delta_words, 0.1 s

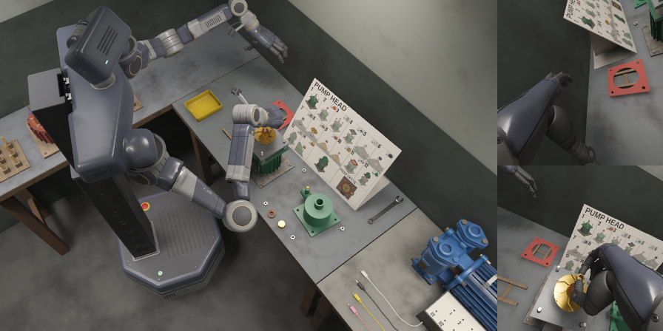R 24 1210 906, -13 97 22, 85 -1 53, 3, tips 18 34 106, 18 58 108, 6 45 63, -10 42 56, -22 42 51. L 24 1269 1287, 2 100 2, -89 1 46, 96, tips 15 36 107, 21 -130 107, 4 -130 108, -13 -131 104, -31 -125 83. Base. Camera 1466, -3 86 52, 100 3 0

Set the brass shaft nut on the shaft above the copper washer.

R left 5 down 13 near 8 ccw 3 close 3t501508496i502491495m500499500r500499501l501500500 L right 0t500499500i500500500m500499501r500500500l500500500 B500500500
